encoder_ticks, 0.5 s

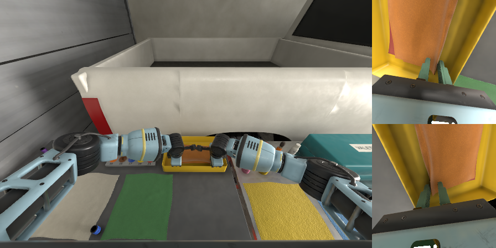R joints 71 29 -82 87 52 -74 -30, 516 -146 32, 24 0 -97, 97 1 24, 20. L joints 87 13 -105 78 64 -65 -16, 519 46 34, 25 0 -97, -97 0 -25, 20. Torso joints 501. Base. Head 0 40. Camera 121 0 635, 77 0 -64, 0 -100 0
2861,2382,1110,3041,2639,1204,1708,20,3034,2197,853,2932,2777,1309,1870,20,501,0,0,2048,2047,2503

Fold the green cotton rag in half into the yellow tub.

2863,2387,1112,3054,2640,1198,1712,20,3038,2202,855,2943,2777,1303,1875,20,501,0,0,2048,2046,2503
